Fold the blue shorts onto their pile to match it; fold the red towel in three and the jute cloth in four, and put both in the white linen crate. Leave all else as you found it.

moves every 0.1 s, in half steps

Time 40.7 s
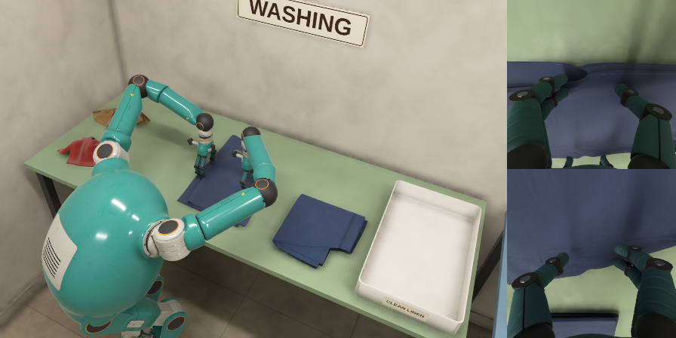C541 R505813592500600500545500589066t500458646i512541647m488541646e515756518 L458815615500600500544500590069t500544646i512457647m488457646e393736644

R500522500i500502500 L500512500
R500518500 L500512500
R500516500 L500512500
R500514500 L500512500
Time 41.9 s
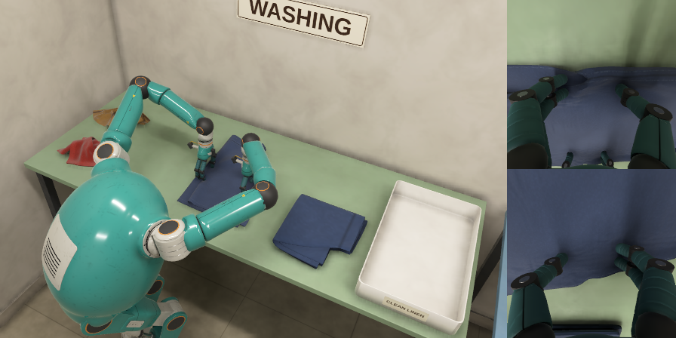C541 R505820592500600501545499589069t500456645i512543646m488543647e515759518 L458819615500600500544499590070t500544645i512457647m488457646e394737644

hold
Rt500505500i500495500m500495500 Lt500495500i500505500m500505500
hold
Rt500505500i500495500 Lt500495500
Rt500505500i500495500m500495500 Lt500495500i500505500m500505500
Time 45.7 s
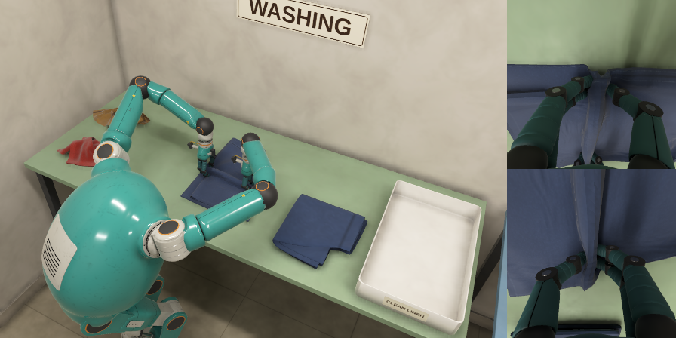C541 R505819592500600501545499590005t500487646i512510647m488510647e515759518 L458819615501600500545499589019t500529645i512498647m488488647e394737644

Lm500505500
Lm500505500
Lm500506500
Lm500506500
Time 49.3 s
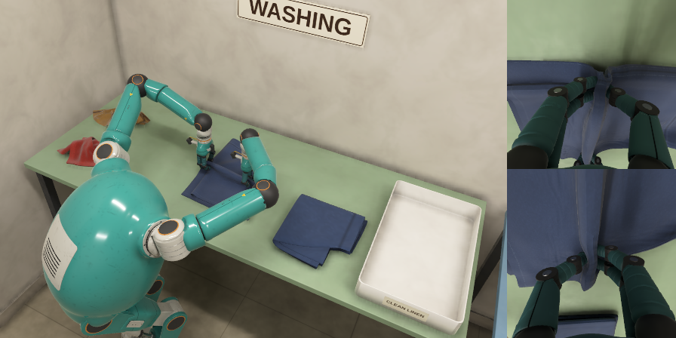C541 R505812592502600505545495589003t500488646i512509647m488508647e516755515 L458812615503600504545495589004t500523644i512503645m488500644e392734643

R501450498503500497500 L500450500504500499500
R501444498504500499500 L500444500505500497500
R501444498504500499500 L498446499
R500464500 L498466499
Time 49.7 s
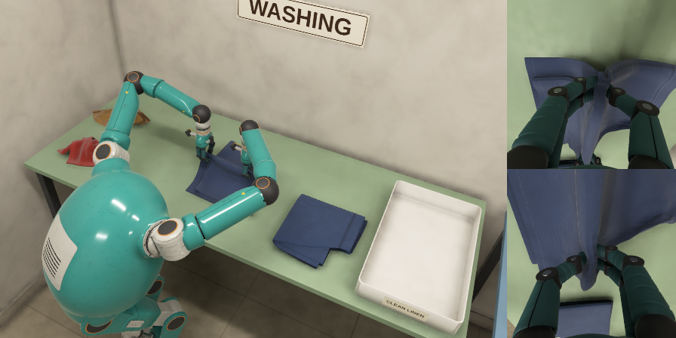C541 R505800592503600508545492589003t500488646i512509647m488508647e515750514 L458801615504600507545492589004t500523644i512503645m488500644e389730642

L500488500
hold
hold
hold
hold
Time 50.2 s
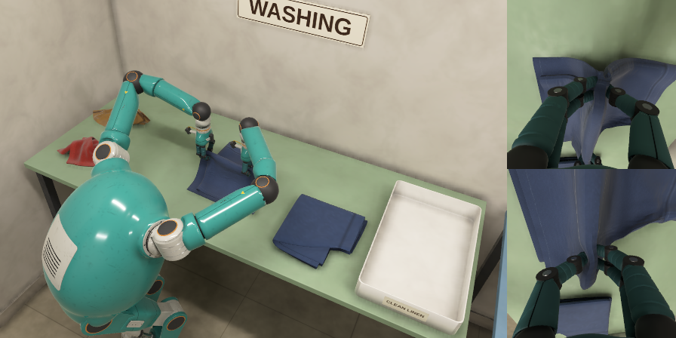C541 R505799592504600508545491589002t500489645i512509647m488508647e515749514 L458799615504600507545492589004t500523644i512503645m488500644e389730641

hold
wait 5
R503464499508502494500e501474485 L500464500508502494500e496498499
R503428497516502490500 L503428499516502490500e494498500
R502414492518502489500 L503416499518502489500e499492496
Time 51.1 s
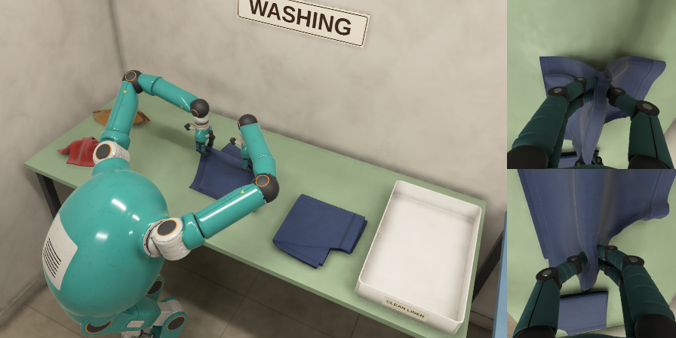C541 R505794592506599512545487588002t500489645i512509647m488508647e515745511 L459794615506599512545487588004t500523644i512503645m488500644e388730641

R504422493518504491500 L506422500518504491500e504490493
R508424494518504491500 L512426502518504491500e509488492
R511430493518506491500 L514430502518506491500
R511430491516512489500 L518430504518510489500
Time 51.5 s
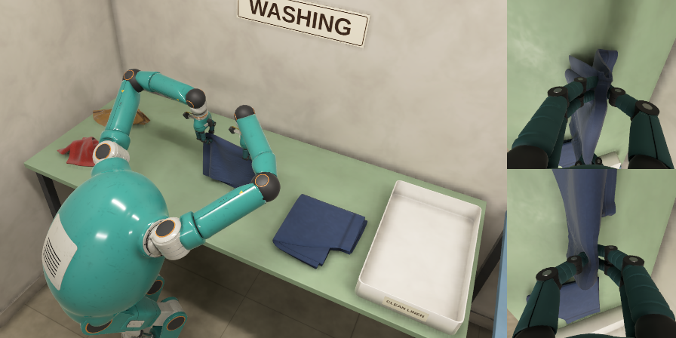C541 R507774591515595527546470583002t500489645i512509647m488509647e515737505 L461775616515595526546470583004t500523644i512503645m488500644e390727640

R513430487514516490500 L523430506516516489500
R514430482514520490500 L533430509514520490500
R518434478514522488500 L541434511514522490500i500514492
R520442477514520488500 L545442511514520488500
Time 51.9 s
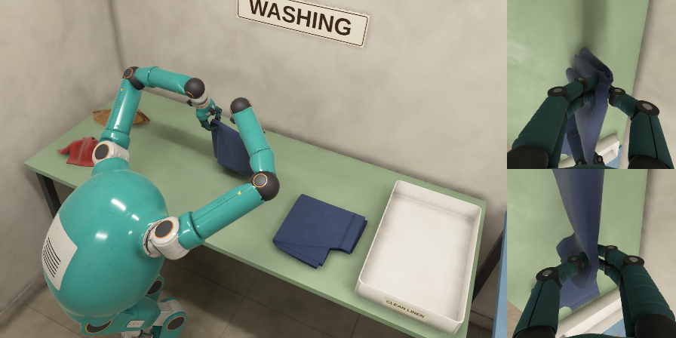C541 R510761588525591533553459574002t500489645i512509647m488509647e514731500 L467762618524591533553459574004t500523644i512503645m488500644e391723637

R521450475514520490500 L546452509514520488500e519500494
R519464475512522489500e495478471 L546464509514522488500e520508498
R516476476509522490500i500481490 L546476509512522489500
R516482476507524492500 L547480505508524490500
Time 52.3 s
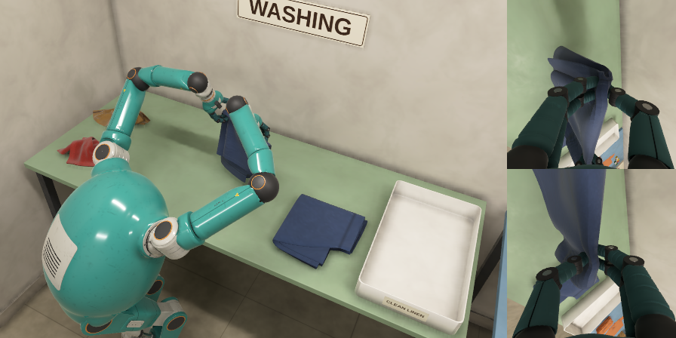C541 R515751582539584537561446558002t500490645i512509647m488509647e513727494 L479751620539584537561446558004t500523644i512503645m488500644e395723636

R518486472505526491500 L550486502505526491500
R516486471505526491500 L552488500505526491500
R514488469504526493500 L552490500505526491500
R514490469504526493500 L555490499503526490500
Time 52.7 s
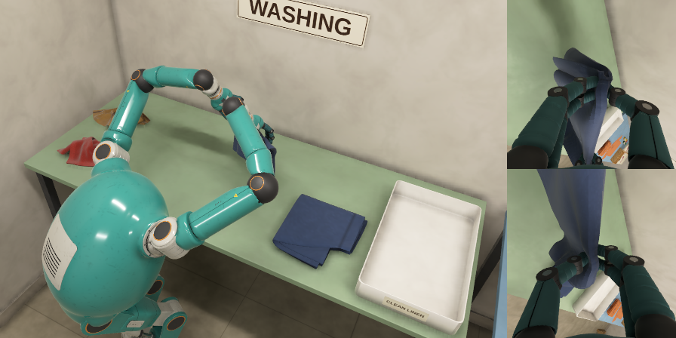C541 R518748576550580531568441543002t500490645i512509647m488509647e512724491 L490748620550581531568441543004t500523644i512503645m488500644e399725636

R515492473504526493500 L555492499503524490500
R516494478502526492500 L557496500505524491500
R514498482502526492500 L558496502505526491500
R513498485502526492500 L558500504502526492500
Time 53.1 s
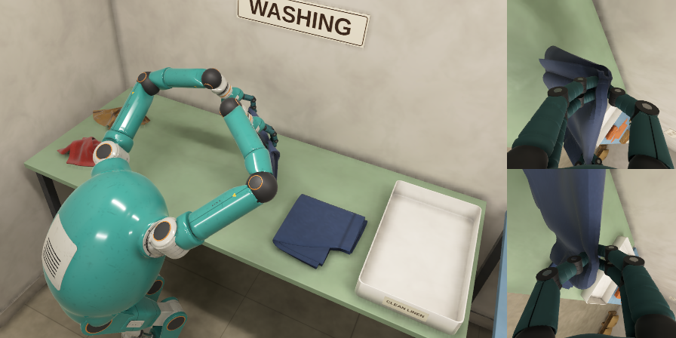C541 R522746571560577523571436528002t500490645i512509647m488509647e511723490 L503747619560577523572436528004t500523644i512503645m488500644e405728635

R513500492502526494500 L559500507502526492500e522512497
R514500496499526496500 L560502509500526494500
R515500499499526496500e488490523 L559500511500526494500
R514500502499526496500e485488527 L561502512500526494500
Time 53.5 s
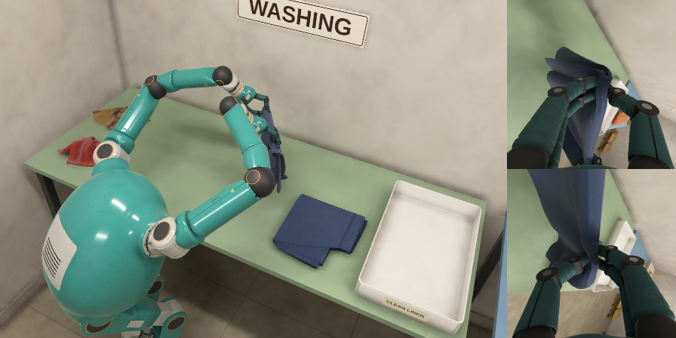C541 R525746570566574511573433513002t500490645i512509647m488509647e509722494 L516747620566574511573433513004t500523644i512503645m488500644e411731634

R513500504499528496500 L563500512500526494500
R515500507499528496500 L565502515500526494500
R516500509501526496500 L566500516500526494500
R517502514499526496500 L568500516500526494500
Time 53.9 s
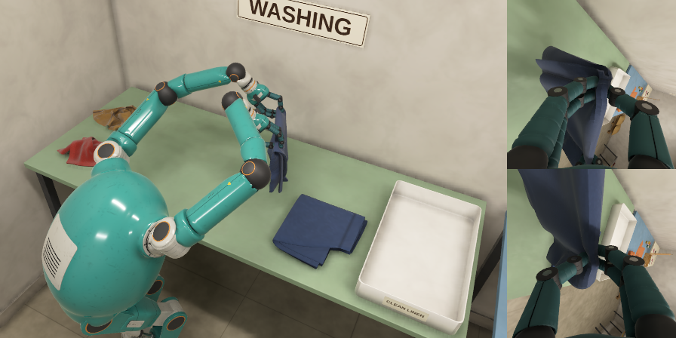C541 R529746571569572497572431497002t500490645i512509647m488509647e506721502 L530747622569572497572431497004t500523644i512503645m488500644e422735630

R514502515499524496500 L562500516499524496500
R508500509499516497500 L538502512499514496500
R501500503
L500498506501500498500
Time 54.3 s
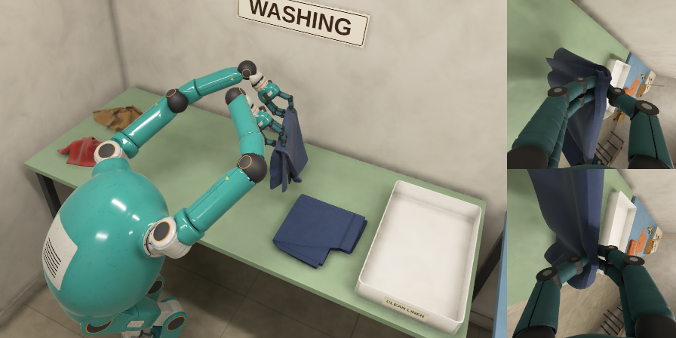C541 R531746573570571489570429489002t500490645i512509647m488509647e504721508 L539747624570571488570429489004t500523644i512503645m488501644e431738623

hold
R500500500500500500500
hold
hold
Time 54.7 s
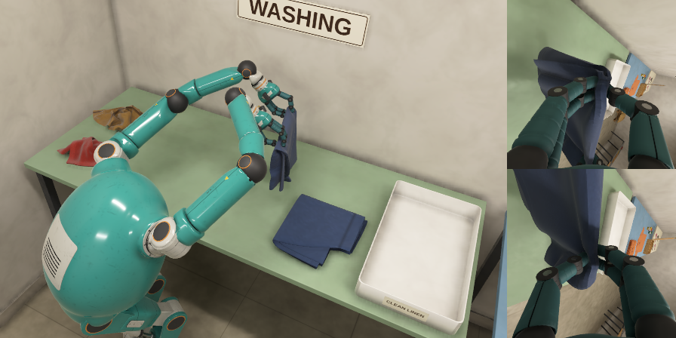C541 R531746573570570489570429488002t500490645i512509647m488509647e504721508 L539747624570571488570430488004t500523644i512503645m488501644e431738623

B500499499
B502496496
R499502497 B506490490
L503500503 B510484484
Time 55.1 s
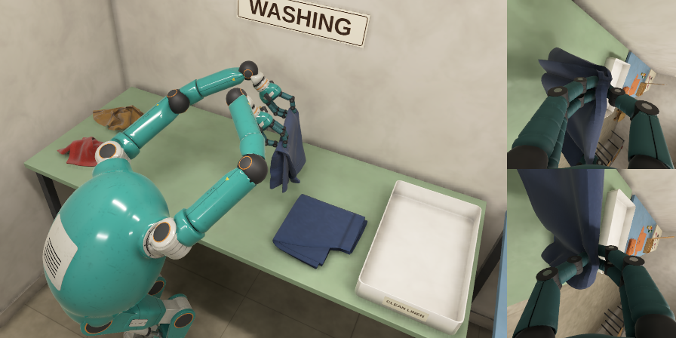C541 R533746570570570488569429488002t500490645i512509647m488509647e506721505 L542747621570571487570429487004t500523644i512503645m488501644e435738621

B512478478
B515473474
B517469470
B518467467
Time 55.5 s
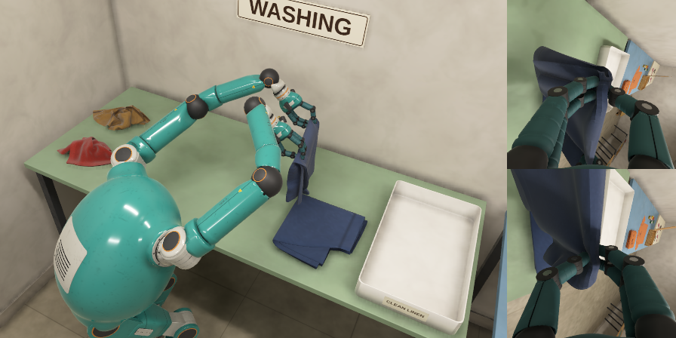C541 R549746554569570482568429482002t500490645i512509647m488509647e517721491 L562747603568571482568429482004t500523644i512503645m488501644e455738612

B518465465
B519464465
B519465466
B518466467
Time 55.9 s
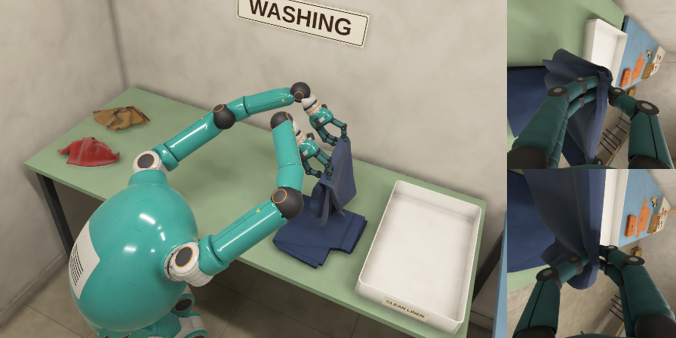C541 R569746528567570475566429475002t500490645i512509647m488509647e530721470 L587747576566571475566430475003t500523644i512503645m488501644e481738597

B517469469
B515472472
B513477476
B510482482
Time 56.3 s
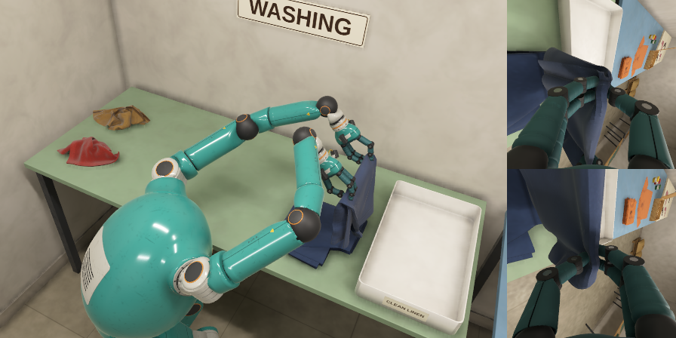C541 R583747506564571470564429469002t500490645i512509647m488509647e539721452 L605747553563571470564430469003t500522644i512503645m488501644e501738582

B507487488
B504493494
hold
hold
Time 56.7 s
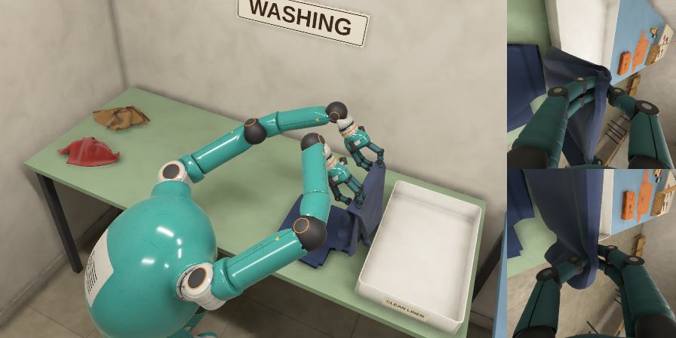C541 R587746500563571468563429468002t500490645i512509647m488509647e541721446 L610747546563571468563430468003t500522644i512503645m488501644e507738578

hold
hold
hold
hold
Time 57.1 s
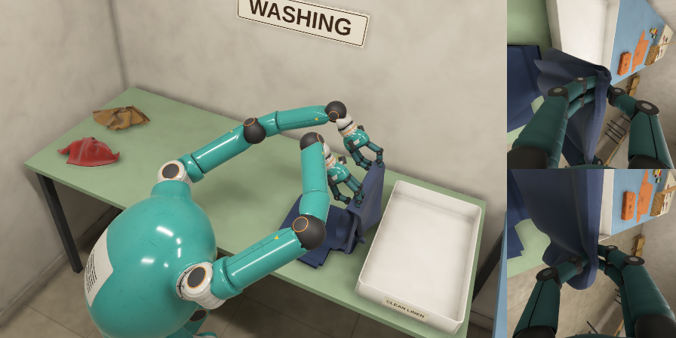C541 R586746500563570468563429468002t500490645i512509647m488509647e541721447 L609747546563571468563429468003t500522644i512503645m488501644e506738578

hold
R500500500500500500500 L500500500500500500500
hold
hold
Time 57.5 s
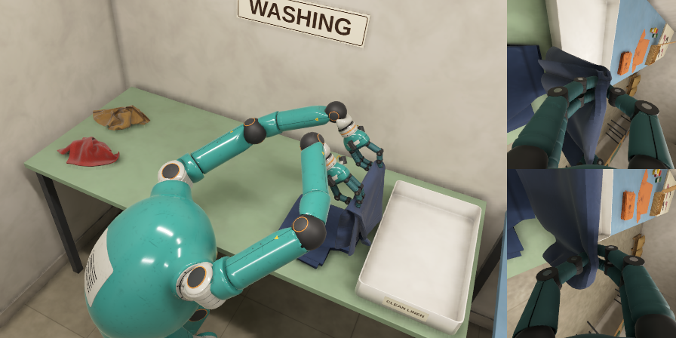C541 R587746500564570468562429468002t500490645i512509647m488509647e541721447 L609747546563571468563430467003t500522644i512503645m488501644e506738578

hold
hold
L499498502
hold
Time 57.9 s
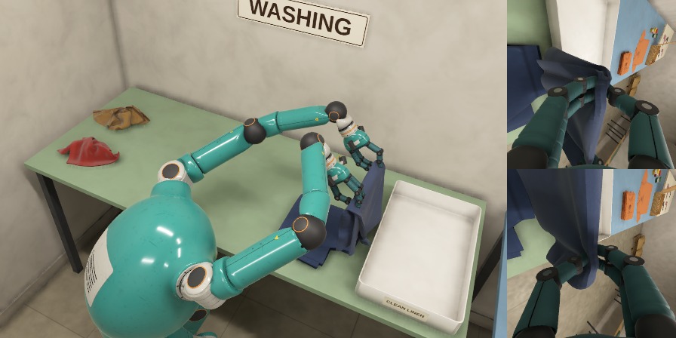C541 R587746500564570468562429468002t500490645i512509647m488509647e541721447 L609747546563571468563430467003t500522644i512503645m488501644e506738578

hold
hold
hold
hold
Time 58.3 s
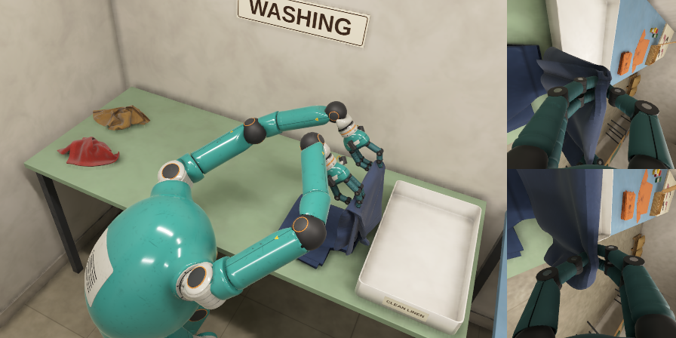C541 R587746500564570468562429468002t500490645i512509647m488509647e541721447 L609747546563571468563430467003t500522644i512503645m488501644e506738578

hold
hold
hold
hold
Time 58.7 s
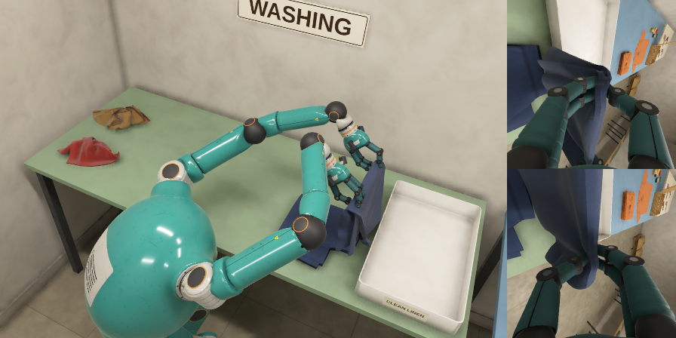C541 R587746500563570468562429468002t500490645i512509647m488509647e541721447 L609747546563571468563430467003t500522644i512503645m488501644e506738578

hold
hold
hold
hold
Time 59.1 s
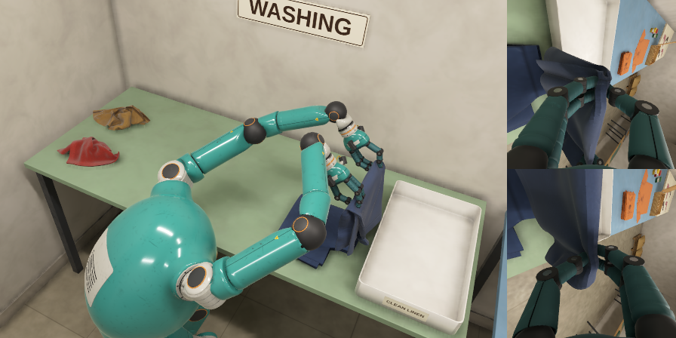C541 R587746500563570468562429468002t500490645i512509647m488509647e541721447 L609747546563571468563430467003t500522644i512503645m488501644e506738578

hold
hold
hold
hold
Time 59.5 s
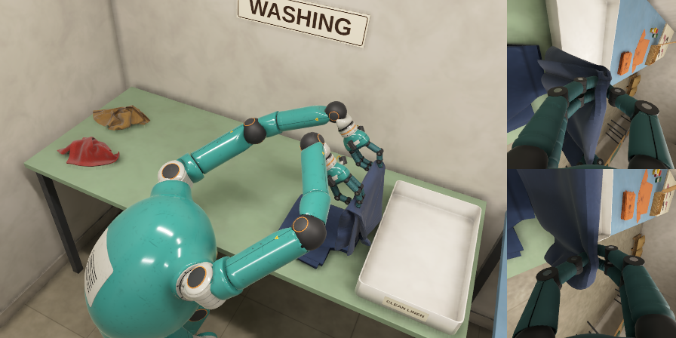C541 R587746500563570468562429468002t500490645i512509647m488509647e541721447 L609747546563571468563430467003t500522644i512503645m488501644e506738578

hold
hold
hold
hold
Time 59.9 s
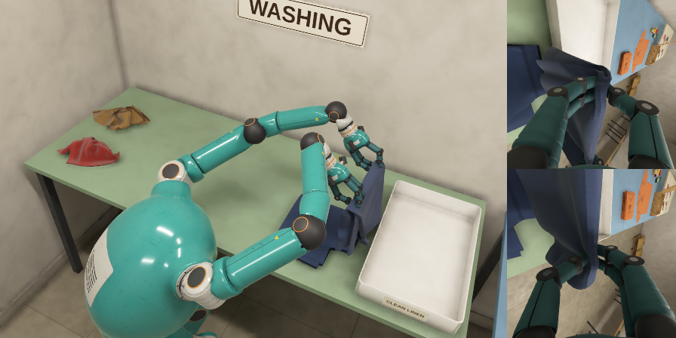C541 R587746500563570468562429468002t500490645i512509647m488509647e541721447 L609747546563571468563430467003t500522644i512503645m488501644e506738578

R497518503 L498514506
R494536504e503504499 L498532508499498497500
R494542506498498499500e499498497 L494540511
R491542508 L492540512499498497500
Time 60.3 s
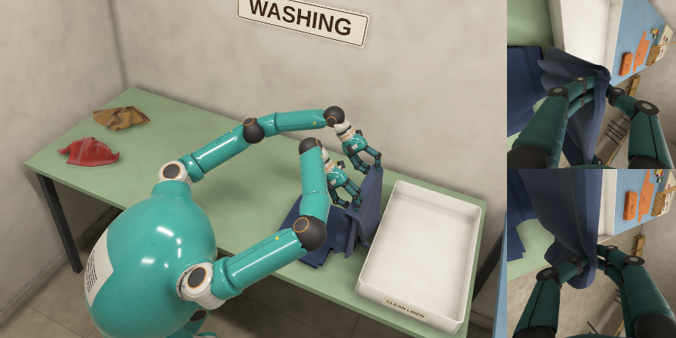C541 R586752501564570468562428468002t500490645i512509647m488509647e541722446 L609753547563571468563429468003t500522644i512503645m488501644e505741583

R487542508 L490540511
R486544510498500499500 L487542513496498499500
R481544513 L482542515
R476546515e502506513 L477544518499500497500
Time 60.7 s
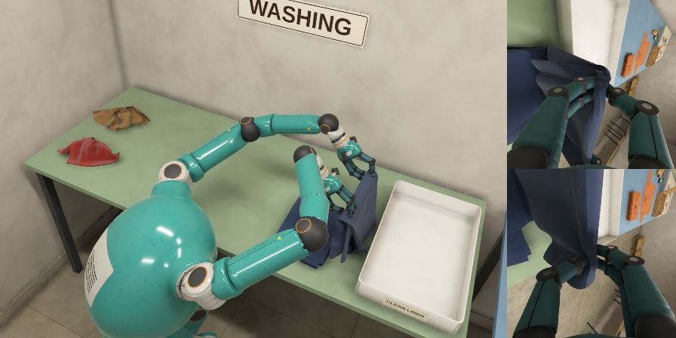C541 R583762503565569467562428469002t500490645i512509647m488509647e543725448 L606762549564569468562428469003t500522644i512503645m488501644e502746591

R471544518500498500500e492492516 L474544521
R467544518e491492520 L470544522
R465546518498500499500e496502524 L465544522498498499500
R465546518498500499500 L465546522
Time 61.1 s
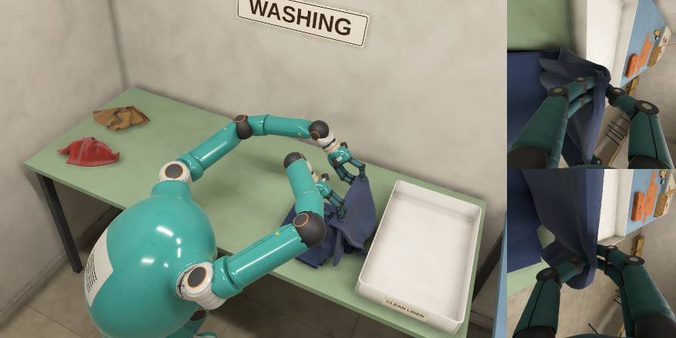C541 R577771507566568467561427469002t500490645i512509647m488509647e542724452 L599771553565568468561427469003t500522644i512503645m488501644e495750601

R465546518498500499500 L465546522498500499500
R460546519 L463546524498500499500
R458546520500500500500e489500534 L458544524499500497500
R458548520498500499500e483494539 L456544524
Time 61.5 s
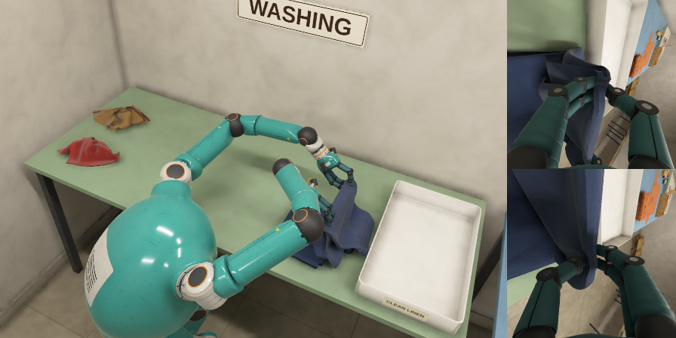C541 R569781511566567467560426470002t500490645i512509647m488509647e541726458 L591781557566567467560426469003t500522644i512503645m488501644e487754609

R456546519498500499500e487504540 L456544525496498499500
R457544522 L458544526
R457544522498500499500 L458544526498500499500
R458540520 L458540524
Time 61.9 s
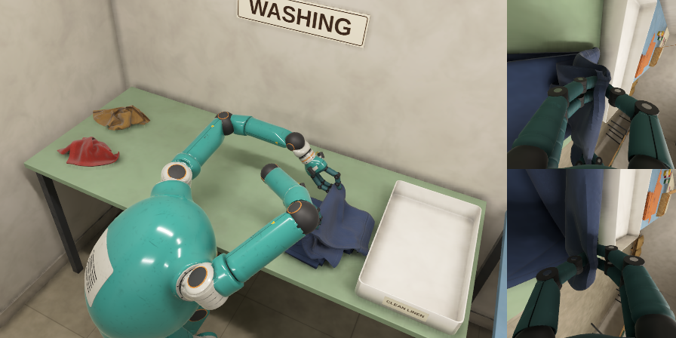C541 R560790516567566467559425470002t500490645i512509647m488509647e539728467 L582790562567566466559425470003t500522644i512503645m488501644e477758616

R458538518 L459536522
R461536517500500500500 L462534521498498499500
R463534517e479502537 L463532522
R463532517498500499500e470492541 L463530522
